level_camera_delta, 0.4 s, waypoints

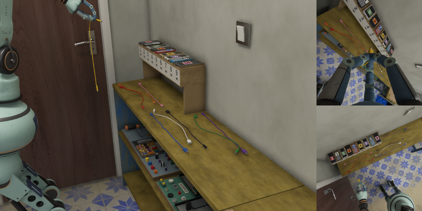R -344 249 1864, 74 65 18, 52 -37 -77, 0, tips 0 -6 148, 5 3 147, -7 5 147. Base. Camera 1460, -2 37 93, 100 5 0

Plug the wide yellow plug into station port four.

R513501504500500500500t500508496i492495495m508494495 B500500500
